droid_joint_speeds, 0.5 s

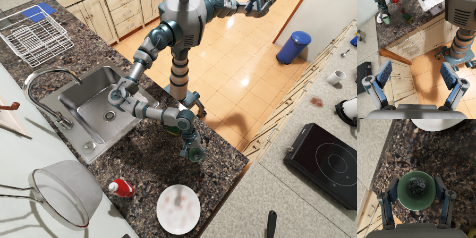R joints 53 71 -43 104 -124 74 -92, 566 -467 90, 56 -15 -81, -74 -54 -41, 70. L joints 68 59 -6 124 -46 96 -39, 289 210 370, 4 -78 -63, -87 29 -41, 96. Torso joints 317. Base. Camera 605 -662 845, -28 33 -90, 70 71 4

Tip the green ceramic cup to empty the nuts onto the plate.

[0.04, -0.15, 0.15, -0.80, 0.11, -0.35, 0.13, 0.37, 0.00, 0.00, 0.00, 0.00, 0.00, 0.00, 0.00, 0.00, 0.000, 0.000, 0.000, 0.000]
